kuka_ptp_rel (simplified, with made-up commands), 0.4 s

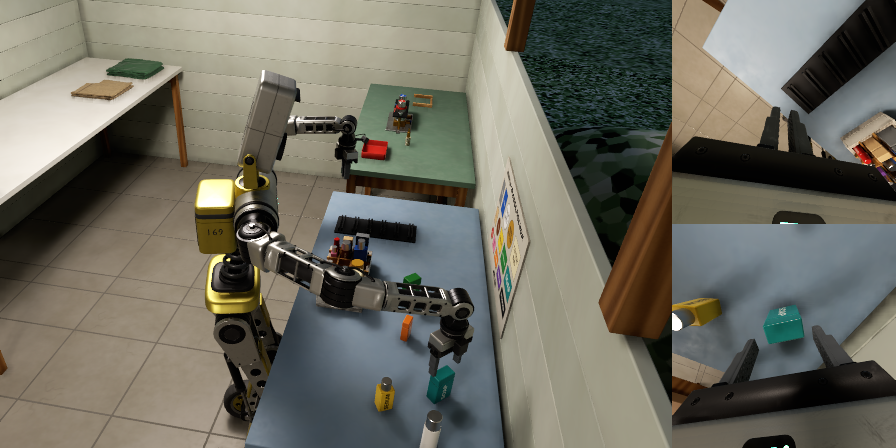R joints 98 51 -113 52 -76 80 -118, 534 -467 124, 0 0 -100, 89 46 0, 76. L joints 110 83 -103 97 -86 96 29, 388 460 196, 0 0 -100, 25 -97 1, 13. Torso joints 464. Base. Camera 86 -1414 1189, 12 83 -54, 99 -12 5

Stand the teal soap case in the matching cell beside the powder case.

R: PTP_REL {A1 -4.49, A2 -0.92, A3 0.28, A4 -1.50, A5 0.30, A6 -3.89, A7 0.76}
L: PTP_REL {A1 0.01, A2 0.08, A3 0.00, A4 0.04, A5 -0.01, A6 0.00, A7 -0.03}
